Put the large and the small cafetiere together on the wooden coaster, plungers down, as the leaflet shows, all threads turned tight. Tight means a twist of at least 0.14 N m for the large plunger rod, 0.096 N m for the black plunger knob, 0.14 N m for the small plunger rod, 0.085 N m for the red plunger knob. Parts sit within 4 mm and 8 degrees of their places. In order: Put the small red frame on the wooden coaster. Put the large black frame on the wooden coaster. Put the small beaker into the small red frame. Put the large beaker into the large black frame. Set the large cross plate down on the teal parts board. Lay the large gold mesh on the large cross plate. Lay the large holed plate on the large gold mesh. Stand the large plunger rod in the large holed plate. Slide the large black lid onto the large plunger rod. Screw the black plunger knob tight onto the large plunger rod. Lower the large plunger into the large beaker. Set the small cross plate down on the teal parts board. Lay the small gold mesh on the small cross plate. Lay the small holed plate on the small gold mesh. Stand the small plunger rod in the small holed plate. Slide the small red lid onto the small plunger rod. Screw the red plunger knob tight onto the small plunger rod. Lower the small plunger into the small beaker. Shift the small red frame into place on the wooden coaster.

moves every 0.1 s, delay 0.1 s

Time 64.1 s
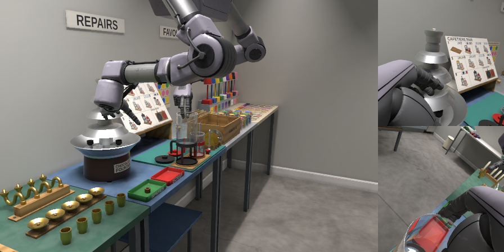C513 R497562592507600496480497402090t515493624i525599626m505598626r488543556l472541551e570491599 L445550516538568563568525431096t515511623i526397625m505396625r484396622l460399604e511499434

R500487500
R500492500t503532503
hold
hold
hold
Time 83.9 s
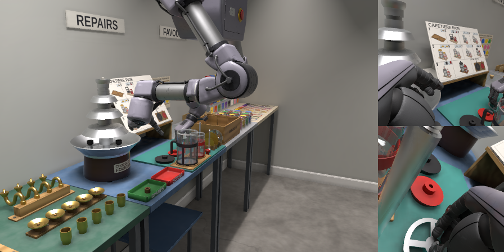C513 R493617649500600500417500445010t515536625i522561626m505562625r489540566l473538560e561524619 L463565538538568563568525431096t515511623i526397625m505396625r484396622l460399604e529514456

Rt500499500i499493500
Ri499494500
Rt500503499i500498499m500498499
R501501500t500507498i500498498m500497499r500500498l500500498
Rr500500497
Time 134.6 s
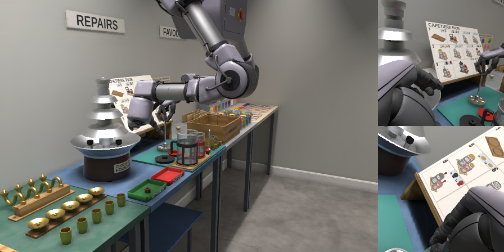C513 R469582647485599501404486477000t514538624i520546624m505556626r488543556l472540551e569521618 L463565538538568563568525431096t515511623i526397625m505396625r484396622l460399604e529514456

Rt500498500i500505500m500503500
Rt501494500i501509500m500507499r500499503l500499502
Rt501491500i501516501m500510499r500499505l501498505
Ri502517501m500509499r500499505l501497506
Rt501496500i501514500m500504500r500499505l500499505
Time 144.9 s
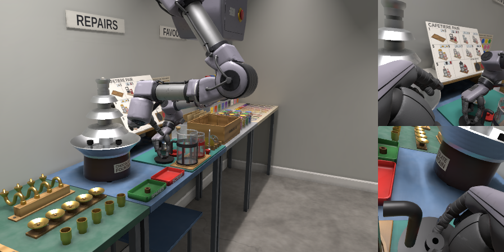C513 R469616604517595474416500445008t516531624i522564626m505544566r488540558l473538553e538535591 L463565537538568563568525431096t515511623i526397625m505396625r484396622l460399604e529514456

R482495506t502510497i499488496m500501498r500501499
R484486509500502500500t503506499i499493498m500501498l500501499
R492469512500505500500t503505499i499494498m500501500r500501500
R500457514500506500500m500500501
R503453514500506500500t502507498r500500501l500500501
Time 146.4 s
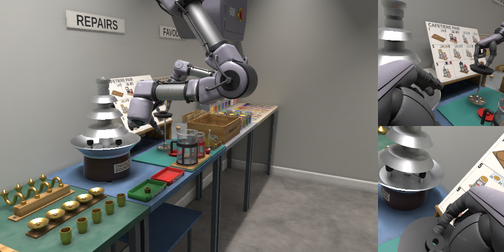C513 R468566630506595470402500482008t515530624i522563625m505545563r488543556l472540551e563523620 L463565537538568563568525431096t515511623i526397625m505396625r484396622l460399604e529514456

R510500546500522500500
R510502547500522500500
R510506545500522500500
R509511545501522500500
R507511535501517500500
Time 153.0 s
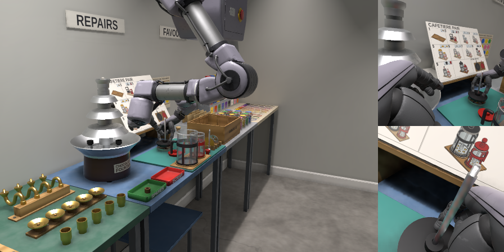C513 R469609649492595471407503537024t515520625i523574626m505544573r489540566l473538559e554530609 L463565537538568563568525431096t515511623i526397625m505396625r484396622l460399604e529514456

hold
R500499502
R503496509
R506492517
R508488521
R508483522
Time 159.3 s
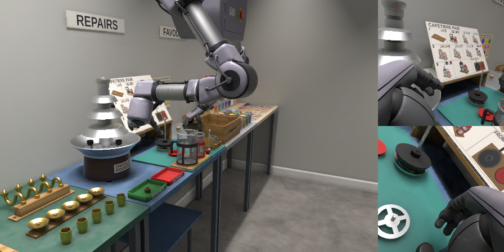C513 R506607689500600500402500480042t515518624i523576625m505575625r489540566l473538560e561510641 L463565537538568563568525431096t515511623i526397625m505396625r484396622l460399604e529514456

R500510500t500499500m500501500r500500501
R499518500m500501501r500500501
R499522500
R500521500
R500513500
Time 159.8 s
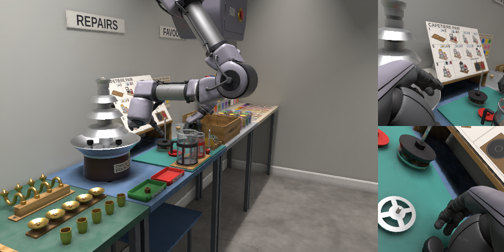C513 R506615689500600499402500480042t515518624i523575625m505576626r489540566l473538559e554514640 L463565537538568563568525431096t515511623i526397625m505396625r484396622l460399604e529514456

hold
hold
Rt500502500i500498500m500498500
R500500500t500505500i500495500m500494500
hold
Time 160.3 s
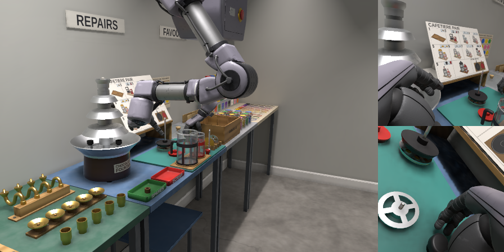C513 R506617689500600500402500480041t515519624i523574625m505575626r489540566l473538559e549515641 L463565537538568563568525431096t515511623i526397625m505396625r484396622l460399604e529514456

Rt500504500i500495500m500494500
Rt500504500i499495500m500494500
Ri499495500m500494500
Rt500504500i499494500m500494500
Rt500504500i499494500m500494500
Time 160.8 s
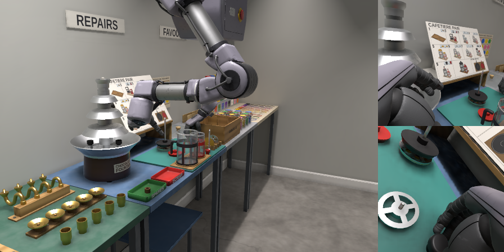C513 R506617689500600500402500481026t515525624i522566626m505565626r489540566l473538559e549515641 L463565537538568563568525431096t515511623i526397625m505396625r484396622l460399604e529514456

Rt500499500i499494500m500499500
Rt500501500i500499500m500498499
Rt500508498i500498499m500496498r500500499
Rt501514497i500496498m500494498r500500497l500500498
Rt501512497m500495498
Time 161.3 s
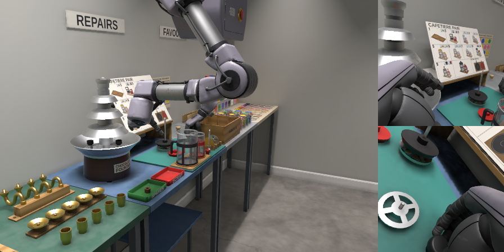C513 R506617689500600500402500480022t515525624i522563626m505563626r489540566l473538559e549515641 L463565537538568563568525431096t515511623i526397625m505396625r484396622l460399604e529514456

Rt501511498i500495499m500494498r500500497l500500497
Rr500500497
Rt501511498l500500498
Rt501512497i500494498r500500497l500500498
Rm500493497r500500497l500500498
R500496500l500501498e501496499 L500496500e500496500
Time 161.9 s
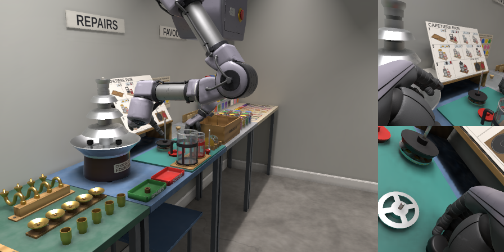C513 R506617689500600500402500481021t515526624i522563626m505563626r489540561l473538555e549515641 L463565537538568563568525431096t515511623i526397625m505396625r484396622l460399604e529514456

R500490500r500501497l500501498e501490499 L500489500e500489500
R500482500e502483499 L500483500e500483500
R500476500e506479499 L500477500e501479500
R500475500t501513497r500501499l500501498e507478499 L500475500e501478500
R500476500e505478499 L500476500e501478500
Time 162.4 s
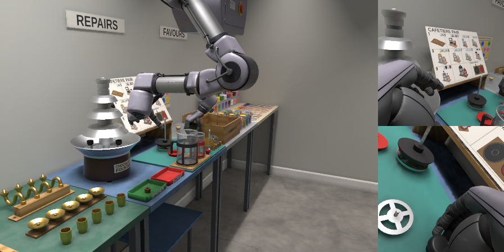C513 R506610689500600500402500480021t515526624i522562625m505562625r488541557l473539553e551509640 L463558537538568563568525431096t515511623i526397625m505396625r484396622l460399604e529508456

R500479500r500502499e501479500 L500479500e500479500
R499480500t502514496l500501500e499480500 L500480500e500480500
R500481500e499480500 L500481500e500480500
R500482500e499481500 L500482500e499481500
R500481500i499493498e500480500 L500481500e500480500
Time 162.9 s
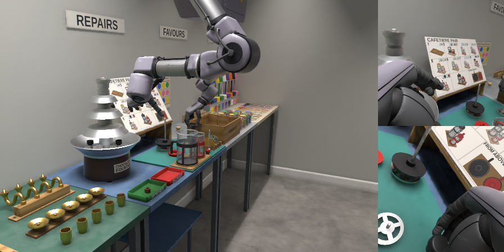C513 R506598689500600500402500481021t515527624i522563625m505563625r488543556l472540551e552497640 L463546537538568563568525431096t515511623i526397625m505396625r484396622l460399604e529497456

R500480500t501514497e500480499 L500480500e500480500
R500481500e500480499 L500481500e500480500
R500484500m500492497e495481500 L500484500e499481501
R499490500e490486500 L500490500e498485501
Re493493500
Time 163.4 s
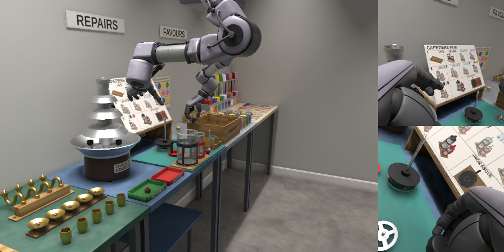C513 R506588689500600500402500481021t515526624i522562625m505562625r488543556l472540551e551487640 L463536537538568563568525431096t515511623i526397625m505396625r484396622l460399604e529486456

hold
R501500500 L500500500
hold
hold
B502503500
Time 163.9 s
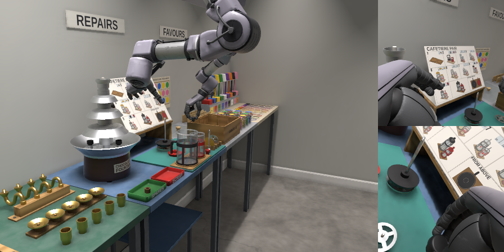C513 R506587689500600500402500481021t515526624i522562625m505562625r488543556l472540551e549485640 L463535537538568563568525431096t515511623i526397625m505396625r484396622l460399604e529484456

B510512500
B519522500
B523526499
B518521499
Rt501515496 B508510500
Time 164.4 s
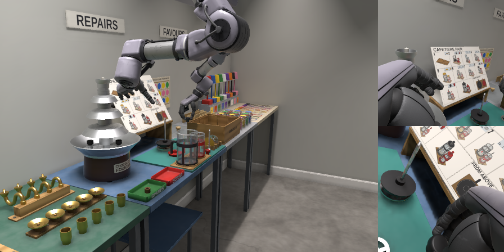C513 R496587685500600499402499481021t515526624i522562625m505562625r488543556l472540551e540485637 L453535533538568563568525431096t515511623i526397625m505396625r484396622l460399604e519484452

hold
hold
hold
hold
hold
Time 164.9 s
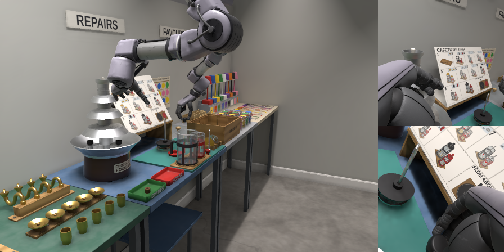C513 R494587684500600500402500481021t515526624i522562625m505562625r488543556l472540551e537485635 L451535532538568563568525431096t515511623i526397625m505396625r484396622l460399604e516484451

R500500500
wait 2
R492494490500486500500
R485488480499471499500
R484485479500466499500
R487483483501465499500
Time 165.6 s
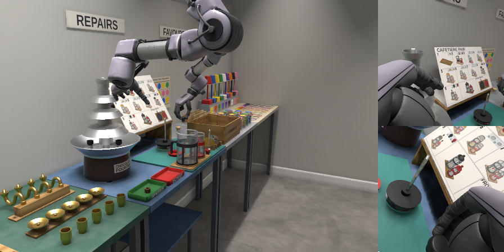C513 R491585680500600499408500461021t515526624i522562625m505562625r488543556l472540551e536485635 L451535532538568563568525431096t515511623i526397625m505396625r484396622l460399604e516484451

R491481488501466498500
R492480492502466498500
R492480493503465497500
R492481492503465497500
R489485487502466498500
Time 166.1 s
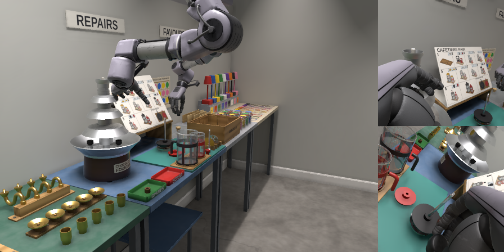C513 R485575674503600505450505413021t515526624i522562625m505562625r488543556l472540551e530487635 L451535532538568563568525431096t515511623i526397625m505396625r484396622l460399604e516484451

R486489481501466498500
R480494468499466498500
R475498459496467499500
R473500451494469499500
R474499453494474500500
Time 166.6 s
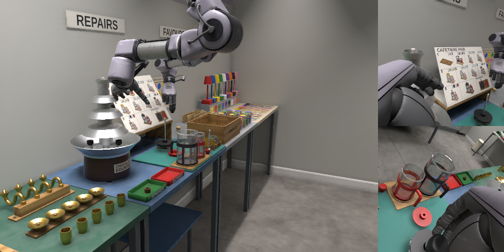C513 R476569661501600506512506401021t515527624i522562625m505562625r488543556l472540551e518493625 L451535532538568563568525431096t515511623i526397625m505396625r484396622l460399604e517484451

R483500470496484500500
R493500489t501515496m500493498
hold
R501500500
R500501499
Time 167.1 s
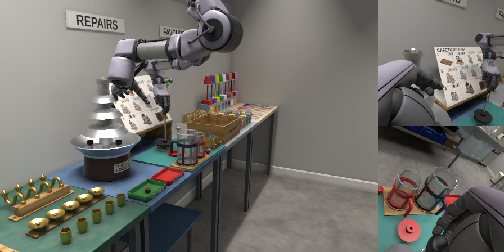C513 R468569648500600500537500407021t515527624i522563625m505563626r488543556l472540551e510497616 L451535532538568563568525431096t515511623i526397625m505396625r484396622l460399604e516484451

R501505499
R502509499
R502509499
R501507500
R499506500
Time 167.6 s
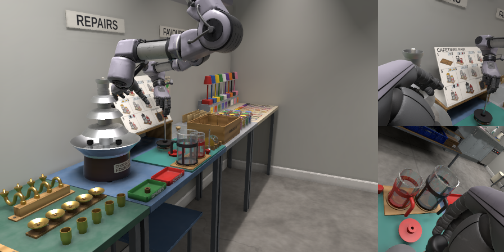C513 R469572647500600500536500407021t515527624i522563625m505563626r488543556l472540551e509497616 L451535532538568563568525431096t515511623i526397625m505396625r484396622l460399604e516484451

R500505500
R501505499
R501505498
hold
hold
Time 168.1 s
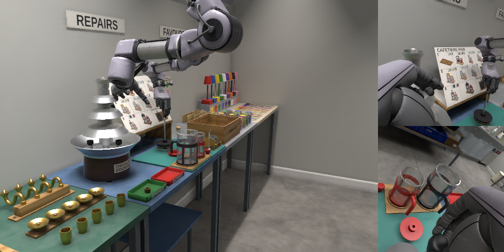C513 R469573648500600500536501407021t515527624i522563625m505563626r488543556l472540551e508497616 L451535532538568563568525431096t515511623i526397625m505396625r484396622l460399604e516484451

R501501498
R501497498
R501494499
R501492500
R500494500
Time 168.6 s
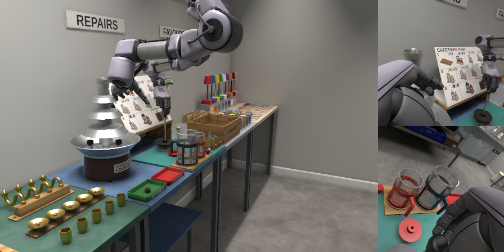C513 R469571647500600500536500407021t515527624i522563625m505563626r488543556l472540551e509497616 L451535532538568563568525431096t515511623i526397625m505396625r484396622l460399604e516484451

hold
hold
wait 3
R500500501
hold
hold
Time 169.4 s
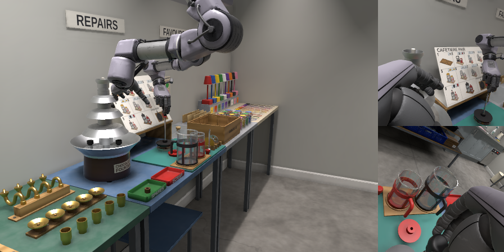C513 R469570647500600500536500407021t515527624i522563625m505563626r488543556l472540551e510497616 L451535532538568563568525431096t515511623i526397625m505396625r484396622l460399604e516484451

hold
R500503500502500499500
R499505499503500498500
R499506498
R500506500
R500506501
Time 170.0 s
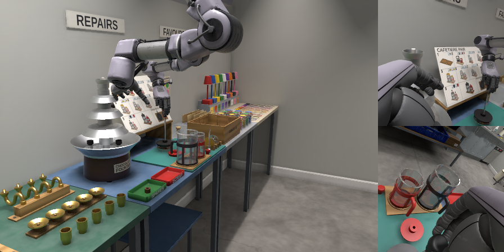C513 R469572647502600503536502407021t515527624i522563625m505563626r488543556l472540551e508498615 L451535532538568563568525431096t515511623i526397625m505396625r484396622l460399604e516484451

R500505500
R500503500
R500501500
hold
hold
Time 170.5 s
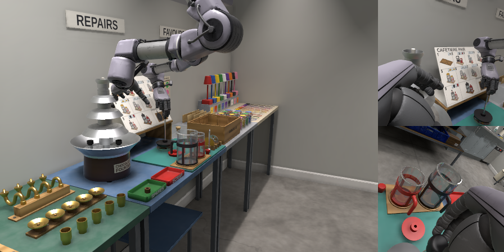C513 R469574647502600503536502407021t515527624i522563625m505563626r488543556l472540551e507497615 L451535532538568563568525431096t515511623i526397625m505396625r484396622l460399604e516484451

Rt502519494i499491497m500490495
R500500500501502500500t504532487i499484494m500484492r500499501
R501502499501510500500t506542480i498479491m500479489
R501504499500521500500t506542479i498479491m500479489
R501505499500535500500t506542479i498478491m500478489r500501500
R500504498500546500500
